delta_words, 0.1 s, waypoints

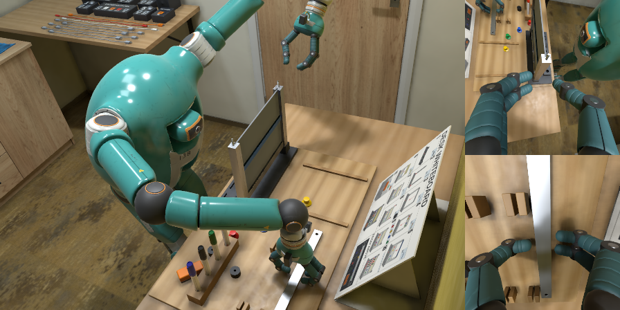R 29 963 625, 0 100 1, 87 0 -49, 33, tips 0 -24 128, 12 26 130, -12 25 130. L 94 657 1153, -47 78 -42, -80 -16 58, 32, tips 0 25 145, 12 -24 146, -12 -24 146. Base. Camera 980, -9 65 75, 99 14 0

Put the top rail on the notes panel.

R down 8 near 1 tipaway 0 open 6t500496502i500501501m500502501 L right 0 tipaway 0 open 1t500500500i500500500m500500500 B501500500
